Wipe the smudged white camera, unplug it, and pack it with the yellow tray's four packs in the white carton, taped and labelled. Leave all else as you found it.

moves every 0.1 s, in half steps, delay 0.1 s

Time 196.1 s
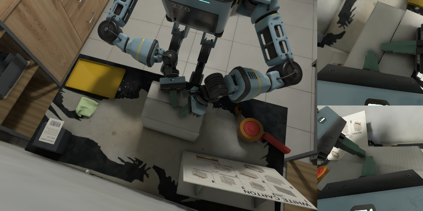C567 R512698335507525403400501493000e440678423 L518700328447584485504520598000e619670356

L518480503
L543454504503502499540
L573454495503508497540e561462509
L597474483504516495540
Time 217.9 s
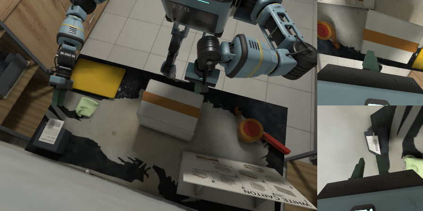C567 R378704342475542412512591540034e406668465 L533675342498599490405501533000e610636349

hold
L500500500
hold
hold
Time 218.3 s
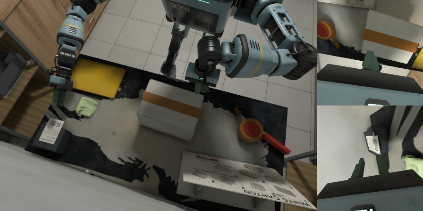C567 R378704342475542413512591541034e406668465 L534675342497599490406500533000e610636349

R503500499 L502500501
R503500499 L501500503
L501500503
hold
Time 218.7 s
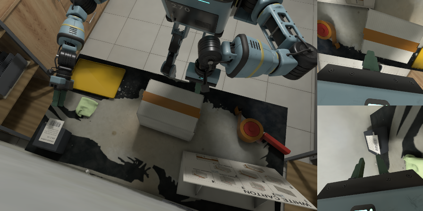C567 R379704342475542413512591541034e406668465 L534675343497599490406500533000e611636349

hold
R499504497
R492526488
R484550476
R478558470500498500500
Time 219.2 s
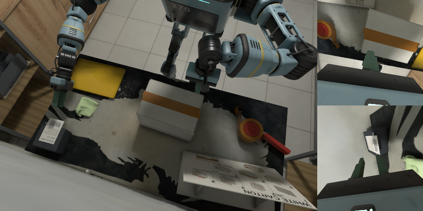C567 R378708340476542413512591541034e408670460 L534675343497599490406500533000e611636349

R478552468
R483532472
R490518477e512464447
R491510479e513456445
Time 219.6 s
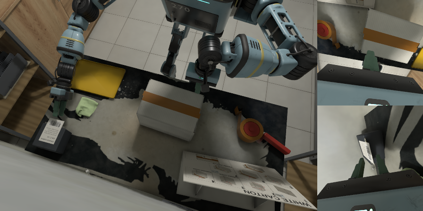C567 R374717334476542412511591541034e411668451 L534675343497599490406500533000e611636349

R489506478
R489504478
R493500486
hold
